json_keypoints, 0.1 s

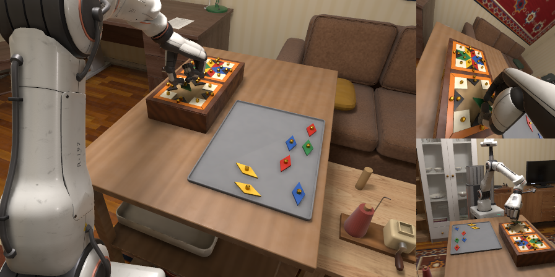R 742 -49 121, -2 -1 -100, 64 -77 -1, 0, tips 24 52 155, 26 78 157, 9 62 101, -14 58 89, -31 56 80. Base. Camera -87 -218 578, 77 8 -63, 13 -99 3
{"arm": {"points": [745.3, -48.4, 240.6, 736.0, -41.5, 120.7, 748.8, -56.9, 120.5], "thumb": [23.8, 51.6, 154.7], "index": [25.9, 78.4, 157.0], "middle": [9.2, 62.1, 100.7], "ring": [-13.7, 58.1, 89.1], "little": [-30.6, 55.9, 80.4]}, "base": [0.0, 0.0, 0.000]}

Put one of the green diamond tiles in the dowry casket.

{"arm": {"points": [778.7, -34.2, 236.4, 770.8, -27.7, 116.4, 785.5, -41.2, 116.4], "thumb": [24.1, 54.2, 153.7], "index": [26.0, 76.3, 156.0], "middle": [9.0, 61.9, 100.8], "ring": [-13.8, 58.2, 89.1], "little": [-30.3, 55.8, 80.3]}, "base": [0.0, 0.1, 0.000]}
